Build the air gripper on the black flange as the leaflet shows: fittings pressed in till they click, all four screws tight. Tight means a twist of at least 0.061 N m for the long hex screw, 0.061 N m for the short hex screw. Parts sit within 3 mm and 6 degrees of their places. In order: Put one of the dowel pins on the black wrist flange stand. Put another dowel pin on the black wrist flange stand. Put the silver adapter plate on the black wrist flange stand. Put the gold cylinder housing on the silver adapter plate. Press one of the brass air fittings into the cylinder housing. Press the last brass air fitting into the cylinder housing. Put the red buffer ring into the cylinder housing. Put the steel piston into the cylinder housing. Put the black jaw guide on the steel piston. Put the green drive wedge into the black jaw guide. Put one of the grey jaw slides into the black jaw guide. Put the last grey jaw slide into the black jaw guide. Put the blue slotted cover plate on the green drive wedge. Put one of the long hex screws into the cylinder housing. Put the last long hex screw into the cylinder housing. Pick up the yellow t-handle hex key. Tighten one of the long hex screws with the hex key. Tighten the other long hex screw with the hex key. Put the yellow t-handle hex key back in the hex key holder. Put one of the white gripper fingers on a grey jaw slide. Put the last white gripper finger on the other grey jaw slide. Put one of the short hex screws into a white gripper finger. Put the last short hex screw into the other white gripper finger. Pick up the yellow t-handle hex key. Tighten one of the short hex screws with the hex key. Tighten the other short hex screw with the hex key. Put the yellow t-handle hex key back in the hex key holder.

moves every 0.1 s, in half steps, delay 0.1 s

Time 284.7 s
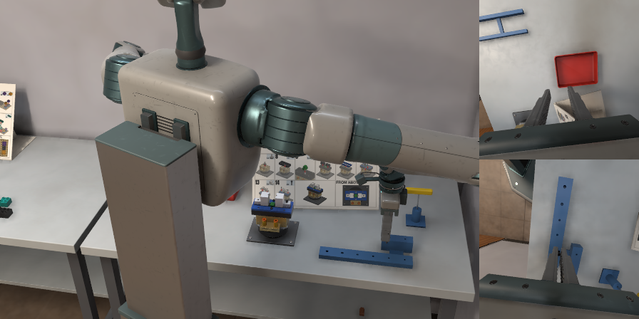C532 R589773581500600500522500598007e624670514 L481765663500600500524500597042e404671689

R368446554e490514612
R367448553e484516620
R368448554e476518627
R368448554e469516633
R369448552e461514637
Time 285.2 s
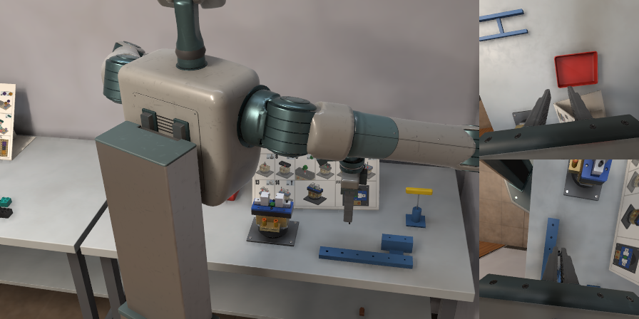C532 R564762592500600500522500598007e621673537 L481765663500600500524500597042e404671689

R369448552e451514640
R369448552e443512641
R369448552e434506642
R367448553e424504641
R369448552e417498638
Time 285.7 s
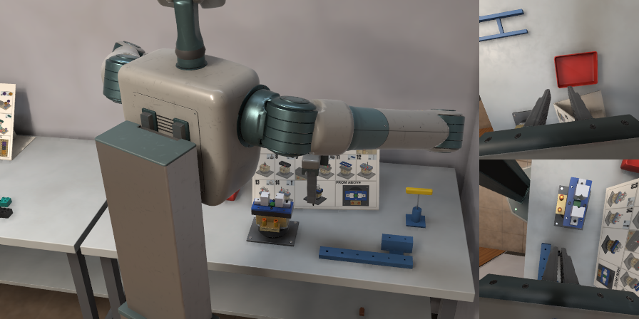C532 R538753603500600500522500598007e610675565 L480765663500600500524500597042e404671689

R369448552e409496632
R368454551e401496626
R369468552e397502615
R386510545
R407550537
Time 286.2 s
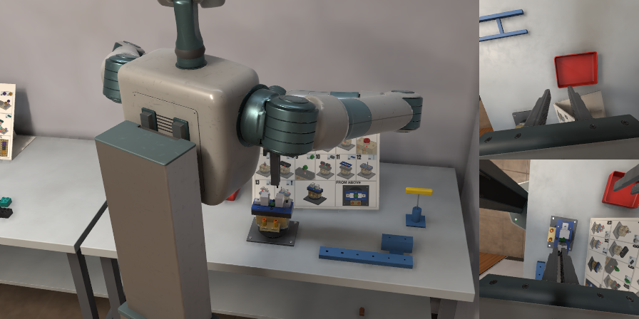C532 R512744614500600499522501598007e591675590 L480765663500600500524500597042e404671689

R440570521
R470568509
R489546501
hold
hold
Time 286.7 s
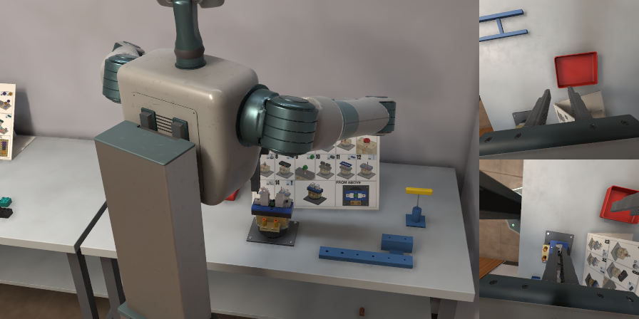C532 R503755618500600500522500598007e583683593 L480765663500600500524500597042e404671689

hold
hold
hold
hold
hold
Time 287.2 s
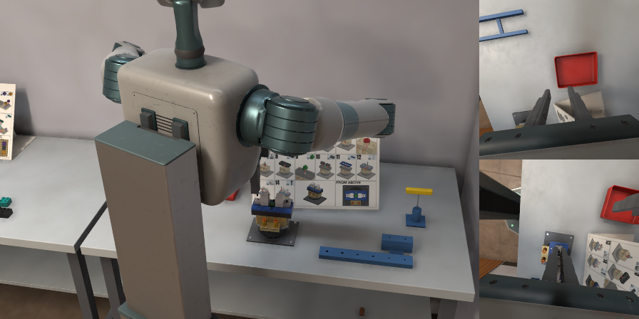C532 R502756618500600500522500598007e583684593 L480765663500600500524500597042e404671689

R502498497
R504498495
hold
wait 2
R501508496
R499518494
